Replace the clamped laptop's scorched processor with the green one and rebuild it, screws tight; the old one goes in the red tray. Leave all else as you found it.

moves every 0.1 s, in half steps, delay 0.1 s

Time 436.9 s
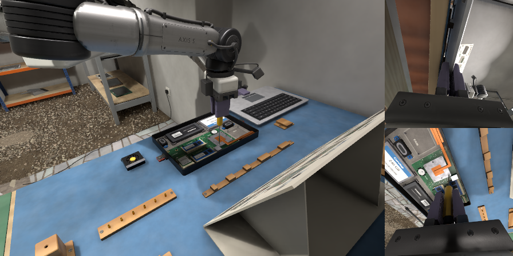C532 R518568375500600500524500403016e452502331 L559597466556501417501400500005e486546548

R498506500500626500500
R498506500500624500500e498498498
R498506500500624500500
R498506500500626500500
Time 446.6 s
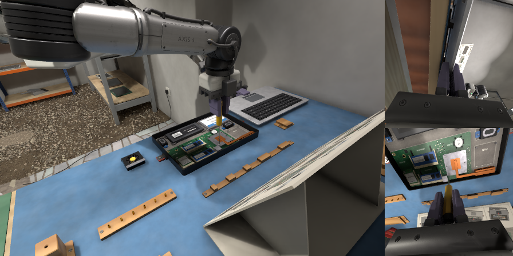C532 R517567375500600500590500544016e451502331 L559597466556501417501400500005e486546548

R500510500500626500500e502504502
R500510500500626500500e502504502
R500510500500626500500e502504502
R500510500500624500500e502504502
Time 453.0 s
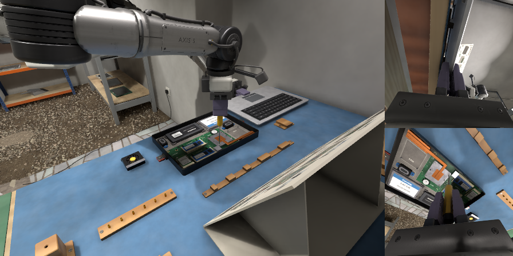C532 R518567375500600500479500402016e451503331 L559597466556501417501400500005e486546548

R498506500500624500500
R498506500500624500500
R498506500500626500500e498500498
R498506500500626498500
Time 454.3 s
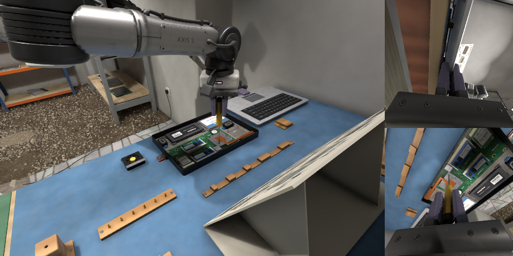C532 R517567375500600500401500515016e451503331 L559597466556501417501400500005e486546547

R502500500500382500500
R502500502500378500500
R500500502500378500500e502498502
R502500502500378500500
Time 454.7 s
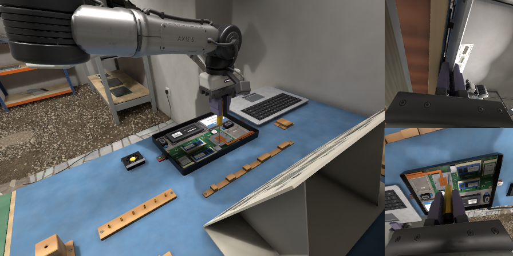C532 R518566375500600500431500428016e451503331 L559597466556501417501400500005e486546548

R502500502500376500500
R500500502500376500500e500500500
R500500502500378500500
R500500502500378500500
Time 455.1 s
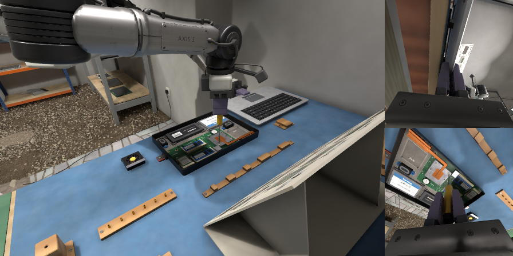C532 R518566375500600500502500400016e451503331 L559597466556501417500400500005e486546547

R500500502500376500500e502498502
R498500502500376500500
R498498500500378498500
R498500500500378500500e498498498
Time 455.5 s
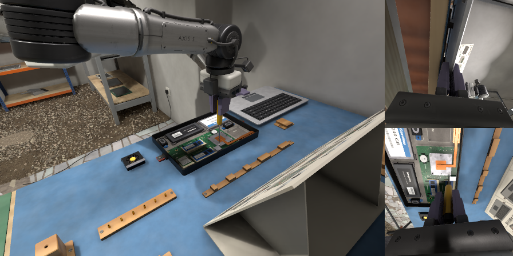C532 R518566375500600500579500439016e451503331 L559597466556501417501400500005e486546547

R498500500498378500500
R500500500500376500500
R500500500500376500500e498500498
R498500498500378500500
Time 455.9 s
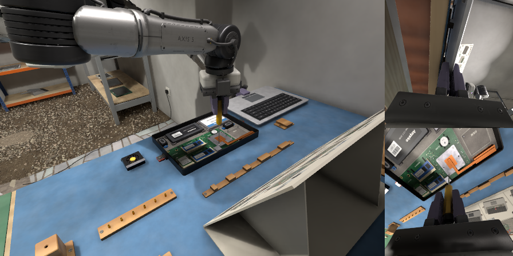C532 R517566375500600500597500524016e451503331 L559597466556501417501400500005e486546547

R498500498500378500500
R500500498500378500500e498498498
R500500498500376500500
R500500498500384500500
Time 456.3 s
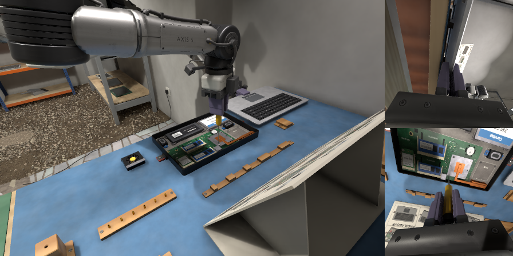C532 R517566375500600500543500590016e451503331 L559597466556501417501400500005e486546548

R500506498500426500500
R500512500500480500500
R500510502500546500500e502498502
R500506502500596500500e502496502
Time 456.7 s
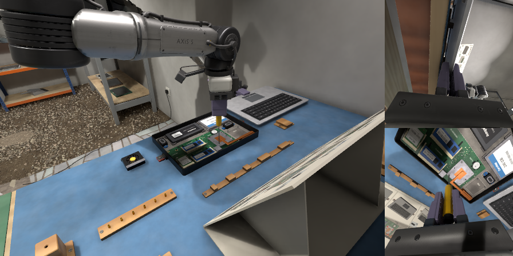C532 R517567375500600500505500600016e451504330 L559597466556501417501400500005e486546547

R500506502500620500500
R500506502500624500500
R500506502500624500500e504500504
R500506500500624500500
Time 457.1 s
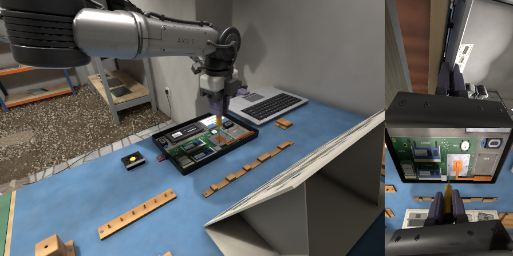C532 R517567375500600500578500563016e451504331 L559597466556501417501400500005e486546548

R500506500500624500500
R500506500500626500500e500502500
R500506500500626500500
R500506500500626500500
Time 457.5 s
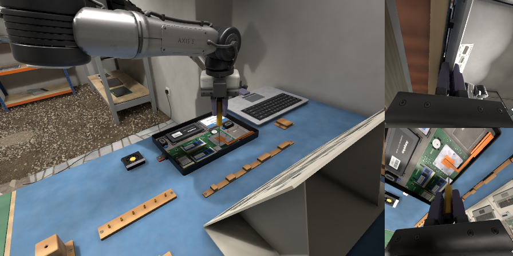C532 R518567375500600500595500468016e451504331 L559597466556500417500400500005e486546548

R500506500500624500500e502502502
R500506500500624500500
R500506500500626500500
R500506500500626500500e500500500
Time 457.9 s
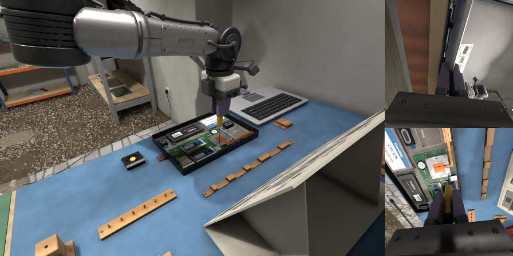C532 R518567375500600500544500410016e451504331 L559597466556501417501400500005e486546547

R500506500500624500500
R500506500500624500500
R498506500500626500500e500502500
R498506498500626498500
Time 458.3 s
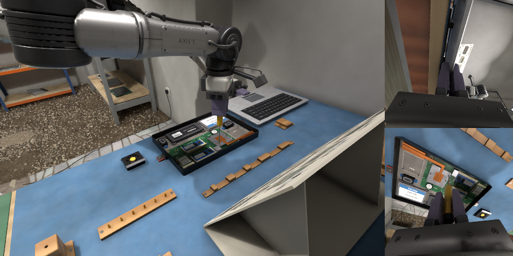C532 R518567375500600500458499409016e451504331 L559597466556501417501400500005e486546548

R498506500500624500500e498500498
R498506500500624500500
R498506500500626500500
R498506500500618498500e498500498
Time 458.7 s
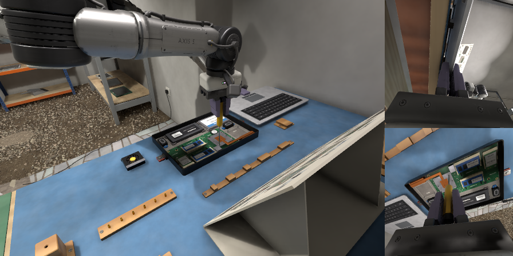C532 R518567375500600500403500476016e451504331 L559597466556501417501400500005e486546548

R498506500500576500500
R498506500500530500500
hold
hold
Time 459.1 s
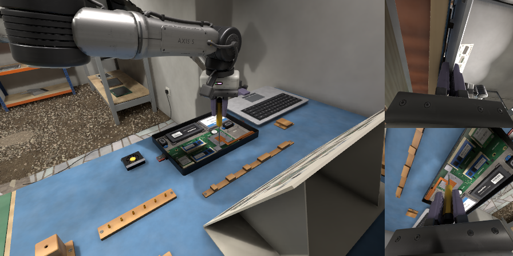C532 R517567375500600500402500520016e451504331 L560597466556501417501400500005e486546547

R500500500
R500494500500492500500
R500492500500452500500
R502496500500406500500e500496500
R502500500500382500500
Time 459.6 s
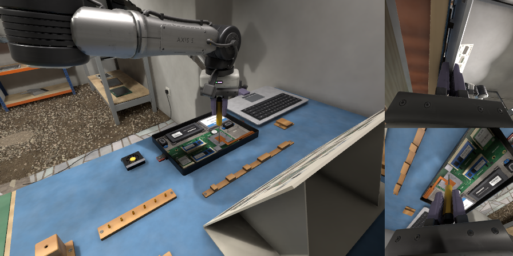C532 R517566375500600500400500506016e451504330 L559597466556501417501400500005e486546547

R502500502500378500500
R502498502500378500500e504498504
R502500502500378500500
R502500502500378500500
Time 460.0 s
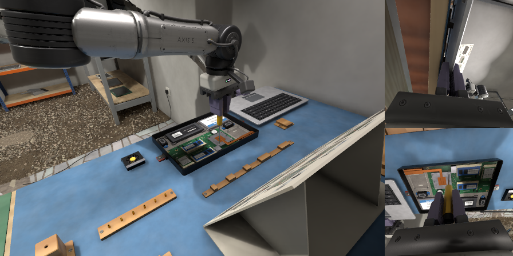C532 R518566375500600500439500421016e451503331 L559597466556501417501400499005e486546548

R500502502500376500500e502498502
R498500502500376500500
R500498502500376500500
R500500502500378500500e500498500
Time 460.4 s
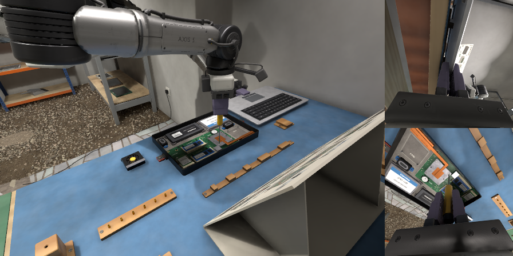C532 R518566375500600500513500401016e451503331 L559597466556501417501400500005e486546547

R500500500500378500500
R498500500498376500500
R498498500500378498500e496498496
R498500500500378500500
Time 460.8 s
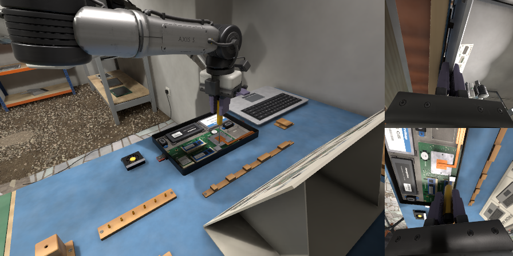C532 R518566375500600500585500448016e451504331 L559597466556501417501400500005e486546548

R498500500500376500500
R498502500500376500500e498498498
R498500498500378500500
R500498498500378500500
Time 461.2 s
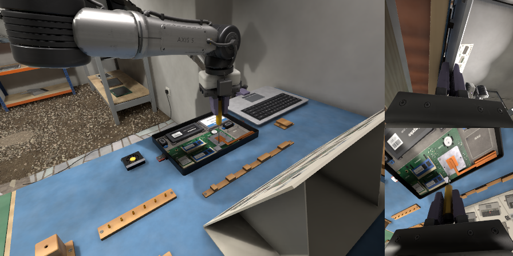C532 R517566376500600500594500534016e451504331 L559597466556501417501400500005e486546547

R500500498500376500500e498500498
R500500498500376500500
R500500498500386500500
R500508498500428500500
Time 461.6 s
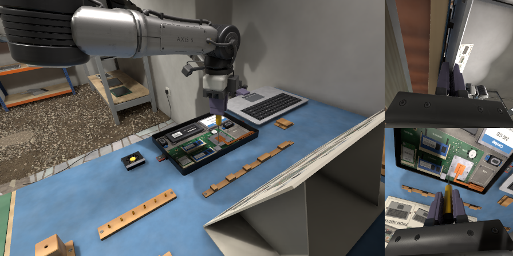C532 R517566375500600500532500595016e451503330 L559597466556501417501400500005e486546547

R500516500500480500500
R500514500500544500500e502502502
R500510502500594500500e502498502
R498510502500620500500e500502500
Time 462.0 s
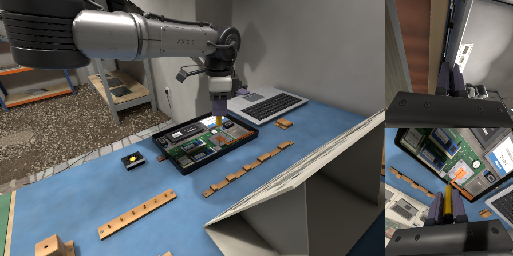C532 R517567375499600500523500597016e451504331 L560597466556501417500400500005e486546548

R500510502498626498500e502504502
R500510502500624498500e502504502
R500510500500624500500e502504502
R500510500500626500500e502506502
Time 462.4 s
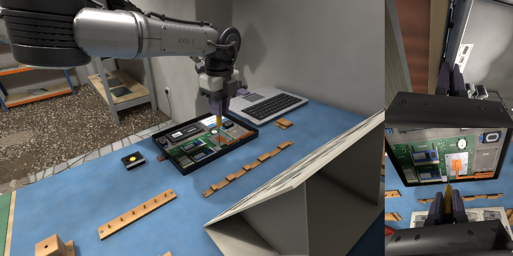C532 R517567375500600500584500554016e451504331 L559597466556501417501400500005e486546548

R500510500500626500500e502506502
R500510500498626498500e502504502
R500510500500626500500e502504502
R500510500500624500500e502506502
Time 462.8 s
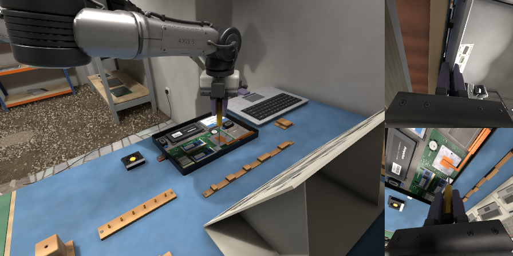C532 R518567375500600500595500468016e451504331 L559597466556501417501400500005e486546548

R500510500500624500500e502506502
R498510500498626500500e502506502
R498510500500626500500e500506500
R498510500500626498500e498506498
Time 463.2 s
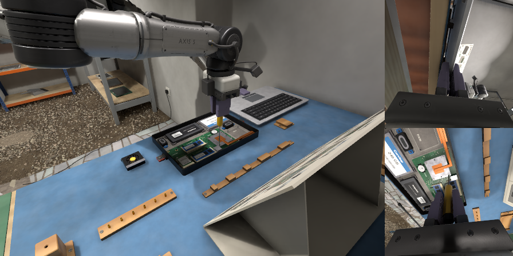C532 R518567375499600500534500406016e451504331 L560597466556501417501400500005e486546548

R498510500500626498500e498504498
R498510500500626500500e500504500
R498510500500626500500e500506500
R498510500500626500500e500506500
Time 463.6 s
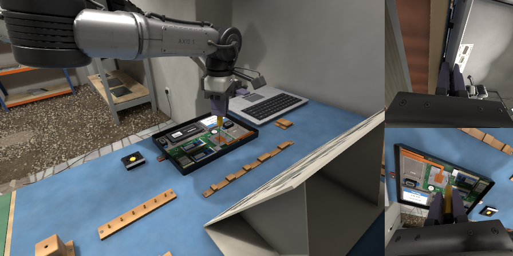C532 R518567375500600500448500414016e451504331 L560597466556501417501400500005e486546548

R498510500500626498500e498506498
R496510500500626498500e496506496
R496510500500618498500e496506496
R498510500500576500500e500504500
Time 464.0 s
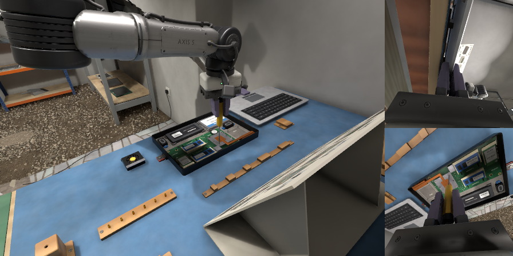C532 R518567375500600500401500487016e451505331 L559597466556501417501400500005e486546548

R498510502500532500500
hold
hold
R498502500
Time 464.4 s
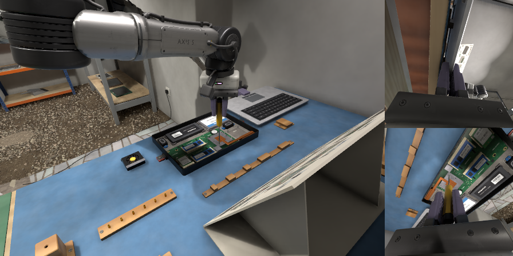C532 R517567375500600500402500520016e451505331 L560597466556501417501400500005e486546548

R500494500500494500500
R500492500500452500500
R502494500500406500500
R502500500500384500500e502498502
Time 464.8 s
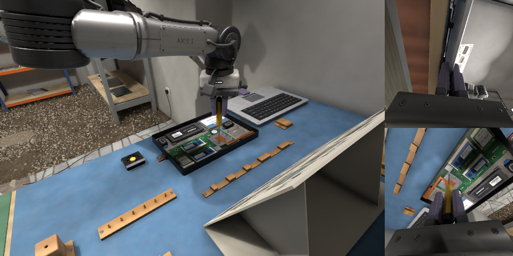C532 R517566375500600500400500497016e451505330 L559597466556501417501400500005e486546548

R502500500500378500500
R502500502500376500500
R502500502500378500500e502500502
R502500502500378500500
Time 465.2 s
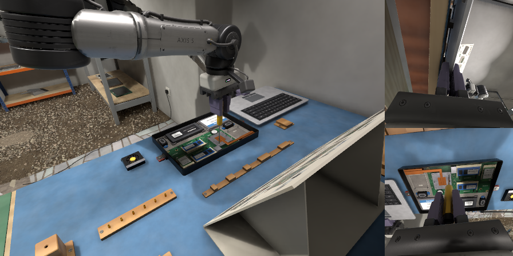C532 R518566375500600500431500428016e451505330 L559597466556501417501400500005e486546547

R502500502498378500500e504496504
R500500502498376500500
R498500502500376500500
R498500502500376500500e498496498
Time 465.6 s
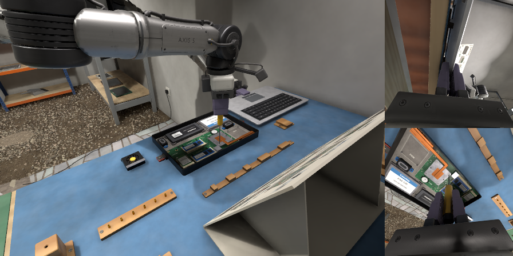C532 R518566375500600499513499401016e451504331 L559597466556501417500400500005e486546548

R498500502500378500500
R500498502500378500500
R498500500500378500500e498498498
R498500500498376500500
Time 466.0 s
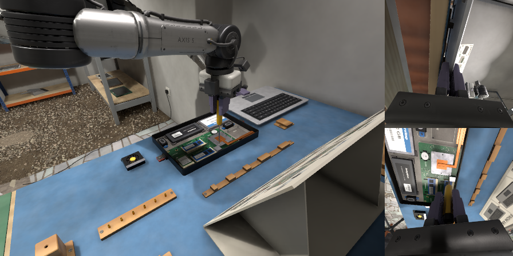C532 R518566376500600500585500448016e451504331 L559597466556501417501400500005e486546548

R498500500498376500500
R500500500500378500500e498498498
R500500498500378500500
R498500496500378500500
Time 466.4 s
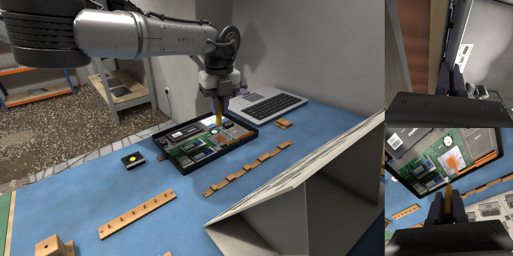C532 R517566376500600500594500534016e451504331 L559597466556501417501400500005e486546548

R498500498500376500500e496498496
R500500498500376500500
R500500498500386500500
R500510498500428500500
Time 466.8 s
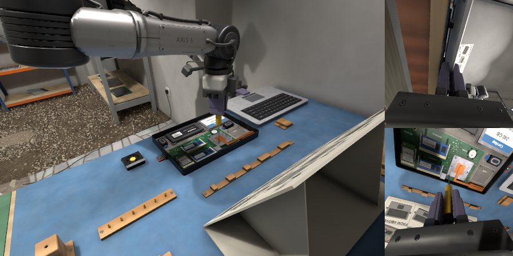C532 R517566375500600500532500595016e451504330 L559597466556501417501400500005e486546548

R500516500500480500500
R500514502500544500500e506500506
R500512502500594500500e504500504
R500512502500620500500e502502502
